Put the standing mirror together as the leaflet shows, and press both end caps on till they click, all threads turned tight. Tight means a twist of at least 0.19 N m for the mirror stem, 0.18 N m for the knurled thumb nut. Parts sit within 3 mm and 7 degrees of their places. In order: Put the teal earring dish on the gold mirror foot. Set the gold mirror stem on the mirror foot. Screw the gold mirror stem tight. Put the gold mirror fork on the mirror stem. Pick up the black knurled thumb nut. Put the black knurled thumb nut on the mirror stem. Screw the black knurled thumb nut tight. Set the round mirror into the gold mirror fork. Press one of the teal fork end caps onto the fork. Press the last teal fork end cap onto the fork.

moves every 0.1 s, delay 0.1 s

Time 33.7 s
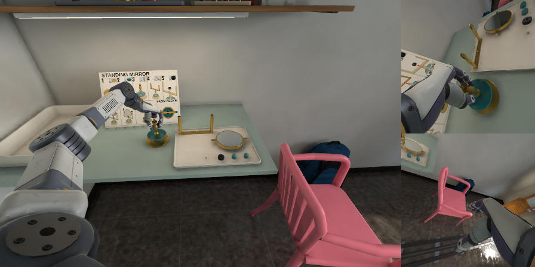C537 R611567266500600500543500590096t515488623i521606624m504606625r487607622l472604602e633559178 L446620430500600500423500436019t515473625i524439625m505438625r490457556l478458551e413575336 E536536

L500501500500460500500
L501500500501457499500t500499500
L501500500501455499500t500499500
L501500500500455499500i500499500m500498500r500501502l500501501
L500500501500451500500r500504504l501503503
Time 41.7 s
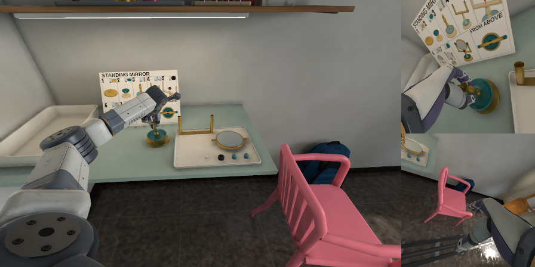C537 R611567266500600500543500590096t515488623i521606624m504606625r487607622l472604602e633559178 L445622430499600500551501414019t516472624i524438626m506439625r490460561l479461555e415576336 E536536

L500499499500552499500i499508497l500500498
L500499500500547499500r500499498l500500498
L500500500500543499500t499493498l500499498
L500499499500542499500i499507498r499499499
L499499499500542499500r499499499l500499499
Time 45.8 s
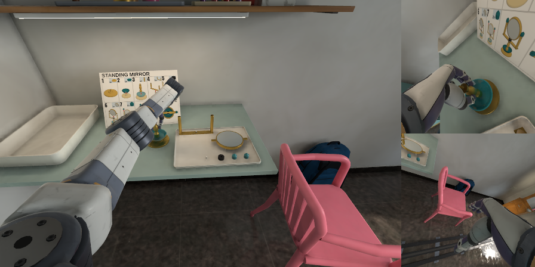C537 R611567266500600500543500590096t515488623i521606624m504606625r487607622l472604602e633559178 L445621429499600500600501506021t515474624i524438625m507439626r490460566l478461560e453573350 E536536

L500500500500521499500t500491498i499503499m500506498r500500497l501500497
L500500500500534499500t500491498i499504499m500506498e447512488
L500500500500548499500i499505499m500506498r500500497l501500497
L500500500499558500500t500491498m500506498r500500497
L500500500499562500500t500490498m500506498l501500498e437492474
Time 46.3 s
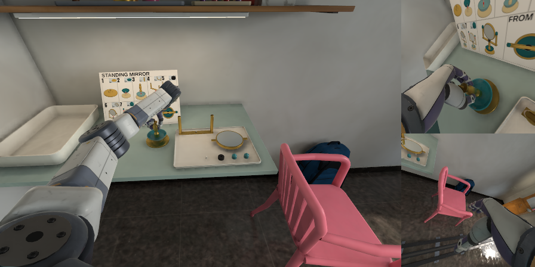C537 R611567266500600500543500590096t515488623i521606624m504606625r487607622l472604602e633559178 L445621430500600500592500462019t516472624i523438625m506439625r490460563l479461557e433578344 E536536

L501500499500563499500r500500497l500500498
L501500499500561498500l500500498
L501500499500556499500t499491498i500505498r500499497l500500498
L500500500500551499500e479486487
L500500500500547499500i499507498m499508497r500499498l500499498
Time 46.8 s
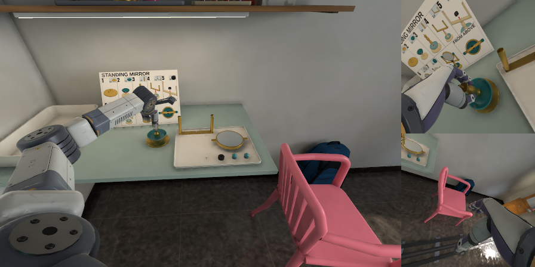C537 R611567266500600500543500590096t515488623i521606624m504606625r487607622l472604602e633559178 L446621429499600499514499401018t516471624i524437625m506438626r490460559l479460553e409573332 E536536

L500500500500544499500
L500500500500543499500
L500500500500542499500t499492498i499506498r500499499l500499499
L499500500499542499500
L499500500499533499500
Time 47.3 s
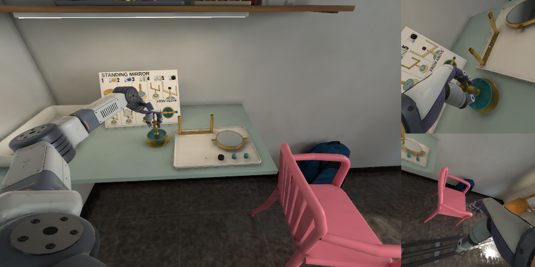C537 R611567266500600500543500590096t515488623i521606624m504606625r487607622l472604602e633559178 L446621429499600500441499419018t516471624i524437625m505439626r490459557l478459551e409572333 E536536

L500500499500517499500t498492498r499499499
Lt498493498i500504499m501506498
L499500499t498495498i500503499m501505498
Lt498494498i499504499
Lt499495499i499503499m500505498
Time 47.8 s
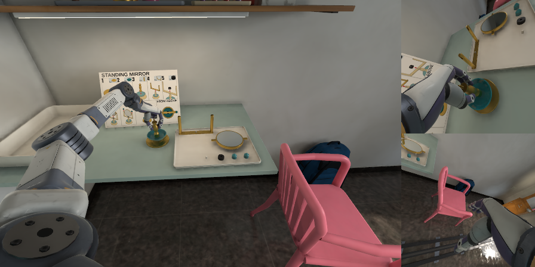C537 R611567266500600500543500590096t515488623i521606624m504606625r487607622l472604602e633559178 L446621429500600500420500440018t515471624i524438625m506438626r490457556l478459551e415574337 E536536

L500500499499497500500t500498500i500501500m500502500
L499500499499493500500t500501500i500499500m500499500
L499500500500484500500t500503500i500497500m500497500
L499501500500474501500
L500500499500465500500t500501500
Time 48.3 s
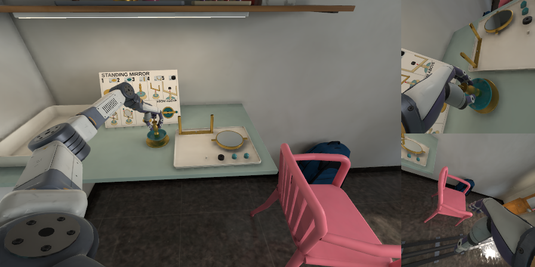C537 R611567266500600500543500590096t515488623i521606624m504606625r487607622l472604602e633559178 L445621429500600500426500432022t515473624i524436625m506436626r490457556l478459551e413574335 E536536

L500500500500460500500t500499500
L501500500501457500500
L501500500501456500500
L501500500501454500500
L500500501500450500500m500499500r500500501
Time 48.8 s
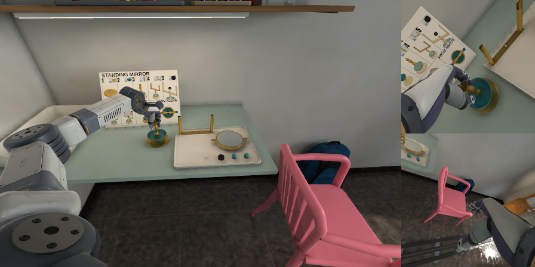C537 R611567266500600500543500590096t515488623i521606624m504606625r487607622l472604602e633559178 L445622429499600499484499401024t515473624i524434625m506435626r490457556l478459551e406571331 E536536

L500500501500446500500
L501500501500444500500
L501500501500443501500m500498499r500500502l501502503
L501500500500443501500i500499500l501503503
L501500499500444501500e560502524
